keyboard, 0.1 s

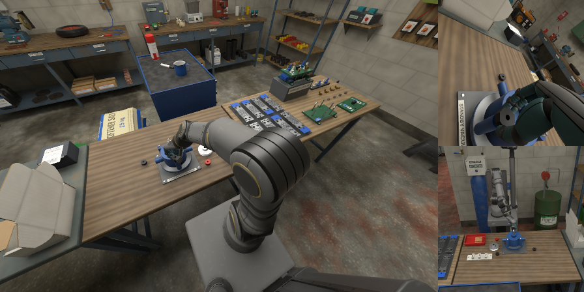R -191 527 364, 1 100 -1, -91 1 41, 23, tips 11 20 104, 21 55 105, 6 56 105. Base. Camera 659, 0 78 63, 100 0 0

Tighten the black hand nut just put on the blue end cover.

> e7 x15
